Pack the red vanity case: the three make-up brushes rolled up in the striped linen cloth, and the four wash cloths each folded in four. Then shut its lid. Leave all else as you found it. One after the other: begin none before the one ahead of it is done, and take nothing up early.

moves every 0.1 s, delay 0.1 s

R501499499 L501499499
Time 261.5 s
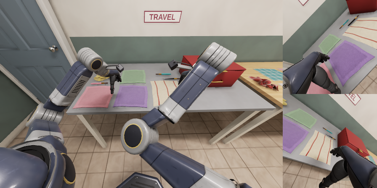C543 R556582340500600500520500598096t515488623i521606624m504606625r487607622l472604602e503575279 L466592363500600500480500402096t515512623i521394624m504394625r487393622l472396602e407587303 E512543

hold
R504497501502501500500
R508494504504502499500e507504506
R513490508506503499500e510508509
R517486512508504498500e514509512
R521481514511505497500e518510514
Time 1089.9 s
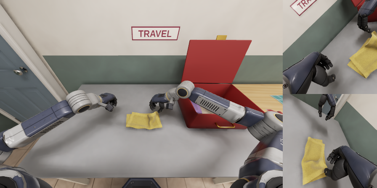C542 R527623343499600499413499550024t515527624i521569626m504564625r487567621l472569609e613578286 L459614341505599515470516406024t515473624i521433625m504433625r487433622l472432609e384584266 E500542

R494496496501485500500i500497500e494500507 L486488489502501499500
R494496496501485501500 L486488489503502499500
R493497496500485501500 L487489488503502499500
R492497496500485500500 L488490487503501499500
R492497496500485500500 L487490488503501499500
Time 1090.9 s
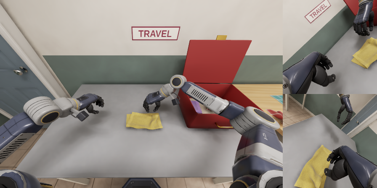C542 R519620340498600499400498501024t515527624i521566626m504566625r487567621l472569609e605581294 L446604330509597524467526409024t515473624i521433625m504433625r487433622l472432609e379585241 E500542

hold
hold
hold
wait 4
R503500499 L505504502499500500500t500508500i500492500m500492500r500492500l500491500
R506501499500500499500 L509508506497499501500t500511500i500489500m500489500r500489500l500488500
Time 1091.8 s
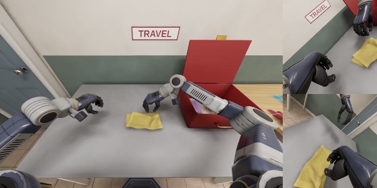C542 R519620340498600499400498501024t515527624i521566626m504566625r487567621l472569609e605581294 L446604330509597524467525409024t515473624i521433625m504433625r487433622l472432609e379585242 E500542

R509502499500499498500e502497499 L514512510495498502500
R510503500501499498500e504495498 L517515512495498502500
R510504499501500498500 L519516512495499502500i500499500
R510505498500500498500 L519516512494499502500
R510505498500500498500 L519516512494498502500
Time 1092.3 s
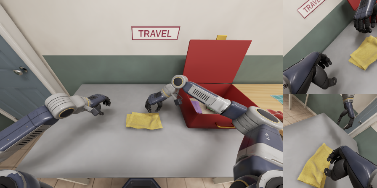C542 R524622340501600500400501500024t515527624i521566626m504566625r487567621l472569609e607580292 L454612336505599514468515406046t515483624i521423625m504423625r487422622l472420609e382584260 E500542

R510506499500500498500 L519516511494498502500
R509507499500500498500 L519516510494498502500
R509508499500500498500 L519516510494498502500e515498531
R509508498500500497500 L520516510495498502500e516499529
R510508498 L520515509495499502500e518500528
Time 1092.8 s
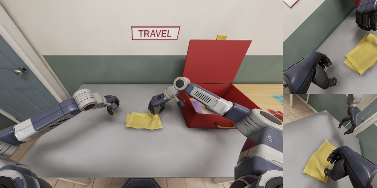C542 R529626340505600500400505500024t515527624i521566626m504566625r487567621l472569609e609581290 L464622342501600502472503404046t515484624i521423625m504423625r487422622l472420609e389583278 E500542

R509509498501500498500 L520516508494499502500e518501526
R509509499501500498500 L520516508494498502500e521501526
R509509499500500497500 L522515508495498501500e522502524
R509510498500500497500 L524514507495499501500
R510512498500500497500 L525514507495500501500
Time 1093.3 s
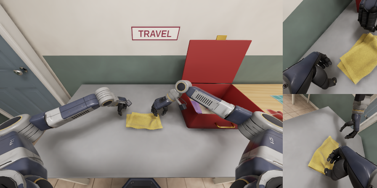C542 R535632339510599500401510500024t515527624i521566626m504566625r487567621l472569609e610582288 L476631347498600491474491404046t515484624i521423625m504423625r487422622l472420609e401584291 E500542

R510513498500500497500 L525514506495500501500
R508514498500500497500 L523514505495499502500
R507516499 L520515505495499502500
R505519499500500498500 L514518504
R502521499e498506500 L507521502498500500500e510507504
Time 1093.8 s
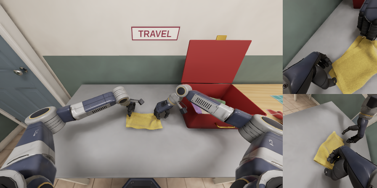C542 R540641339514599500401514500024t515527624i521566626m504566625r487567621l472569609e610586286 L488640350495598481476480405046t515484624i521423625m504423625r487422622l472420609e413587300 E500542

R500518499 L503518501e506505502
R500513498 L501513500
R500507498 L500507499
hold
hold
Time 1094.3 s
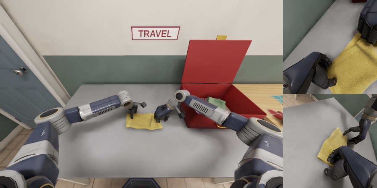C542 R540648339516599500401516500024t515527624i521566626m504566625r487567621l472569609e610588286 L490647351495598480476479405046t515484624i521423625m504423625r487422622l472420609e415589300 E500542

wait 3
R499499500 L499499500
hold
hold
R499499499
hold
hold
R500501499 L499501500
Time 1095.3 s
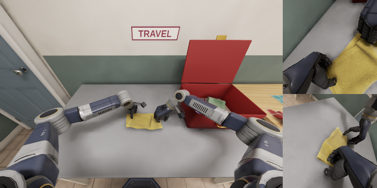C542 R540648339516599500401516500023t515527624i521566626m504566625r487567621l472569609e610588286 L489647351495598480476479405046t515484624i521423625m504423625r487422622l472420609e415589300 E500542

R500502499 L499503500
L500502499500499500500
L500501499
hold
hold
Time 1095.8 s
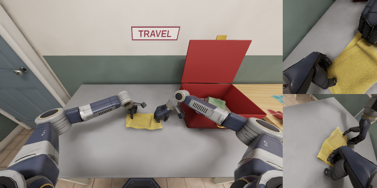C542 R540648339516599500401516500023t515527624i521566626m504566625r487567621l472569609e610588286 L489648352495598480477479405046t515484624i521423625m504423625r487422622l472420609e415590300 E500542

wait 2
R500500499
R500501499 L500500499
R500502499 L500501499
L499502499
R500501499m500501500 Li499499500
hold
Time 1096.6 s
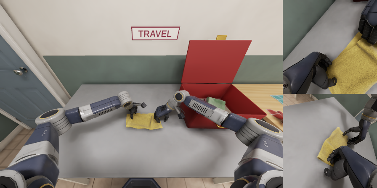C542 R540649339515599500401515500024t515527624i521566626m504566625r487567621l472569609e610588286 L489649352495598480476479405045t515484624i521423625m504423625r487422622l472420609e415590300 E500542

L500501499
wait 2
Ri500501499m499501500 L498501499
R500501499 L497501498500499500500i501498501
L495501498500497500500
L493501498500496501500
L492501498500496501500
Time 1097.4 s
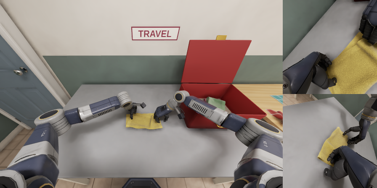C542 R540649339515599500401515500024t515527624i521567625m503566625r487567621l472569609e610589286 L488649352496598480479480404046t515484624i521423626m504423625r487422622l472420609e414591299 E500542

R500501500i500500501r500500501 L492501499499495500500
Rm500501500 L492501499499495500500
R500501499 L492501498499495501500
Rm501501501 L492501498500495501500i499499499
L492501499500496500500
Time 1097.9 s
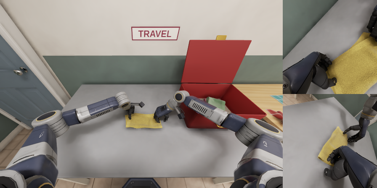C542 R540649339515599500401515500024t515527624i521566625m504566625r487567622l472569609e610589286 L485649351497598480487479403046t515484624i522422626m504423625r487422622l472420609e412591298 E500542

L492501499500496500500m500499500
L491501498500495501500
Rr500500499 L492501498499496501500
L495501499499497500500
L497500499500498500500i500500501
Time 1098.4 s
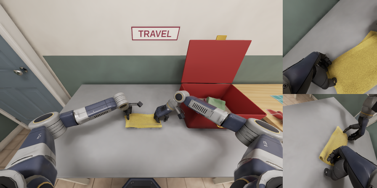C542 R540649339515599500401515500024t515527624i521566625m504566625r487567622l472569609e610589286 L481649351499598479495479402046t515484624i521422625m504422625r487422622l472420609e411592297 E500542

L498500499
Lm500500501
hold
Ri499501501m499501501
R500498499t500491500i499511500m499510500r500509500l501509500 L499498499
R500491499t500489500i499515500m499515500r500511500l501511500 L500492499
R500485499i500516499m500516499 L500485500
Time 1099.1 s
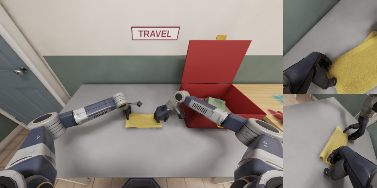C542 R540649339515599500401515500032t515524624i520571626m504571625r487571621l472573609e610588286 L480648351499598480496480402046t515484624i521422626m504422626r487422622l472420609e410592296 E500542

R499479499i501507500m500507500 L500479499499499500500m500500499
R499478499i501499500m501499500 L499477498501500500500
R498482499500500501500i501496500m501496500 L498477498504503500500e492489499
R497485499500500502500i500496500m500496500 L494479496505504499500e488490495
R496487500500500502500m500498500 L490480494506504499500
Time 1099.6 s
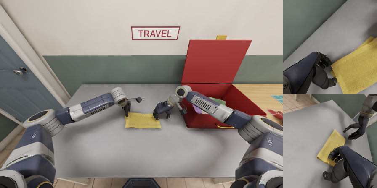C542 R539639339514599500401514500047t515516624i521579625m504579625r487578621l473579609e611584286 L480637350499599483494483402046t515484624i521422626m504422625r487422622l472420609e407586296 E500542

R494488500500500502500 L486481493507504499500
R492489500500500502500e498495504 L484482492507505499500
R491490499500500502500e497495505 L482482491507505499500
R490491500500500502500e496498505 L480483490506504499500
R490491500500500502500e496499505 L481484490506504499500
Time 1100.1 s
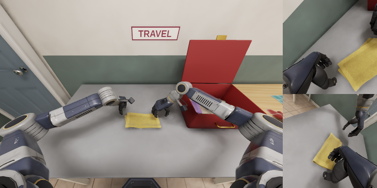C542 R535633339511599500401511500046t515516624i521577625m504577625r487578621l473579609e610582288 L471627347500600496485496401046t515484624i521422626m504422625r487422622l472420609e396585286 E500542

R490492500500500502500e497498504 L482484490507505499500
R491493499500500503500 L483484490506504499500
R491493499 L484484490505504499500
R491493500500500502500 L485484489505504499500
R490493500500500503500 L484485489505503499500
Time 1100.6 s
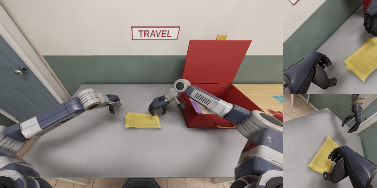C542 R530629340507600500400507500046t515516624i521577625m504577625r487578621l473579609e608582290 L462618342502600507477508403046t515484624i521422626m504422625r487422622l472420609e386584272 E500542

R490493500500500503500 L484485488505503499500e487497473
R490494499500500502500 L485486487504503498500e488497472
R489494499500500502500 L485486487505503498500
R488495499501500503500 L484486487505504499500
R489495500 L484487486505504499500
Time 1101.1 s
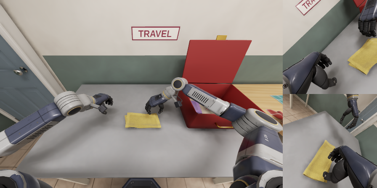C542 R524625340502600500400502500046t515516624i521577625m504577625r487578621l473579609e606582292 L453610336505598517472518406046t515484624i521422626m504422625r487422622l472420609e380584256 E500542

R489495499500500502500 L485488485505503499500
R489496499500500502500 L487489487504503499500
R492498500500500502500 L490492490502502499500
R496499500 L494495494501501499500
hold
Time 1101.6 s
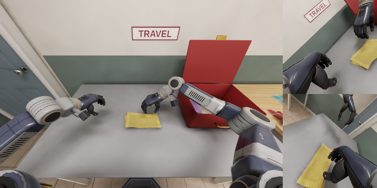C542 R518624341498600500400498500046t515516624i521577625m504577625r487578621l473579609e604583295 L446605331508597524467525409046t515484624i521422626m504422625r487422622l472420609e379586242 E500542

hold
hold
hold
L500499498
hold
hold
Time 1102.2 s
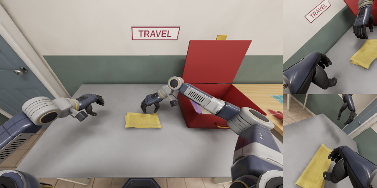C542 R518624340498600500400498500046t515516624i521577625m504577625r487578621l473579609e604583294 L445604330509597524467525409046t515484624i521422626m504422625r487422622l472420609e379585241 E500542

hold
hold
R497504499
R493508500
R489512500e493502505
R487515501
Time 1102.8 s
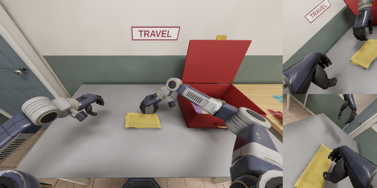C542 R515627341498600500400498500046t515516624i521577625m504577625r487578621l473579609e602584296 L445604330508597524467525409046t515484624i521422626m504422625r487422622l472420609e379585241 E500542

R487516502
R489517501
R491518500
R492518501500501501500
R493518501
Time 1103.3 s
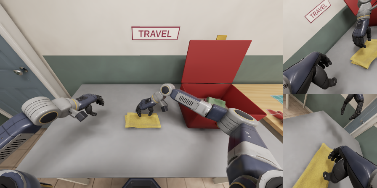C542 R509637342498600500400498501046t515516624i521577625m504577625r487578621l473579609e597589297 L445604330508597524467525409046t515484624i521422626m504422625r487422622l472420609e379585241 E500542

R495519500e494507501
R496520500e495507500
R497519500e494509500
R499515500e496508499
R500510500
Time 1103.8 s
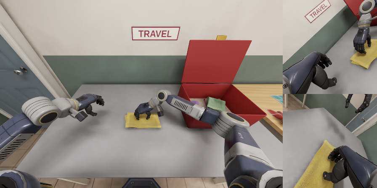C542 R507647342497600499400497501046t515516624i521577625m504577625r487578621l473579609e594593297 L445604330509597524467525409046t515484624i521422626m504422625r487422622l472420609e379585241 E500542

R501505499
hold
hold
hold
R500500499
R500501499
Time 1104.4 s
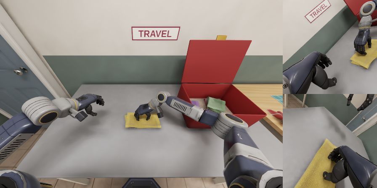C542 R507649343497600500400497501046t515516624i521577625m504577625r487578621l473579609e594594297 L445604330508597524467525409046t515484624i521422626m504422625r487422622l472420609e379585241 E500542

R500502499
R501503499
hold
R501501499
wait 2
Rt500505500i500495500m500495500r500495500l500495500
R500502499
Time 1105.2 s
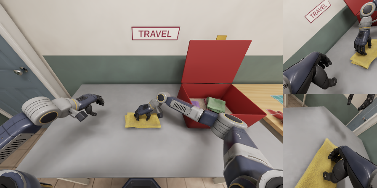C542 R506650343497600500400497501046t515516624i521577625m504577625r487578621l473579609e594595297 L445604330509597524467525409046t515484624i521422626m504422625r487422622l472420609e379585242 E500542

Ri500495500m500495500l500495500
R501502499t500504500i500495500m500495500r500496500l500495500
Rt500504500i500495500m500495500r500496500l500495500
Rt500504500i500495500m500495500r500496500l500495500
Rt500505500i500495500m500495500r500496500l500495500
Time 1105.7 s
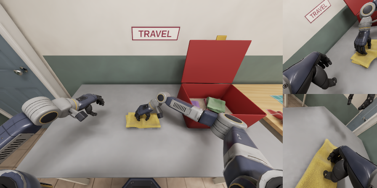C542 R506650343497600500400497501034t515521624i521570625m504570625r487570621l473571609e593595297 L445604330509597524467525409046t515484624i521422626m504422625r487422622l472420609e379585242 E500542

Rt500505500i500495500m500495500r500496500l500495500
Rt500505500i500494500m500495500r500496500l500495500
Rt500505500i500494500m500495500r500496500l500495500
Rt500506500i500494500m500495500r500496500l500495500
Rt500506500i500494500m500495500r500496500l500495500
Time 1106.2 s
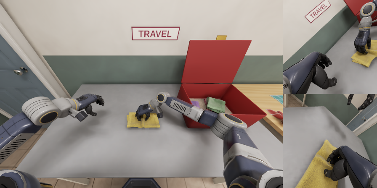C542 R506650343497600500400497501022t515525625i521562626m504563625r487564621l473563609e593595297 L445604330509597524467525409046t515484624i521422626m504422625r487422622l472420609e379586242 E500542

Rt500506500i500493500m500495500r500496500l500495500
Rt500507500i500493500m500495500r500496500l500495500
Rt500507499i500492499m500495500r500496500l500495500
Rt500509499i500491499m500495500r500496500l500495500
Rt500504499i500491498m500494500r500496500l500495500
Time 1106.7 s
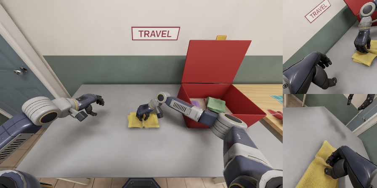C542 R506650343497600500400497501011t515529625i521555627m504557626r487558621l472556609e594595297 L445604330509597524467525409046t515484624i521422626m504422625r487422622l472420609e379585242 E500542

R501502499i500496499m500494499r500496500l500495500
Rm500493499r500495500l500495500
Rm500493499r500495500
Rt501513497i499493498m500497498r500493500
Rt502526492i498486495m501494496
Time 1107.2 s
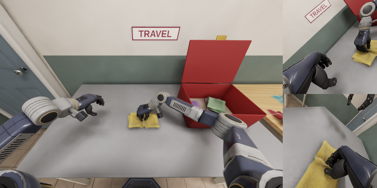C542 R506650343497600500400497501009t515528625i522553626m504552627r487552622l472549609e594595297 L445604330509597524467525409046t515484624i521422626m504422625r487422622l472420609e379585242 E500542

Rt504538484i498479491m501490494
Rt505540482i498478490m501489494
R501503499m501488494
Ri499478489
R501502499t505539482m502488494
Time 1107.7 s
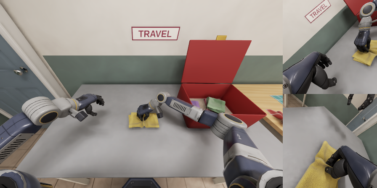C542 R506650343497600500400497501004t514533625i520551626m503552626r487548622l472548609e593595297 L445604330508597524467525409046t515484624i521422626m504422625r487422622l472420609e379585242 E500542

hold
Ri498477489
hold
hold
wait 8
R501494499
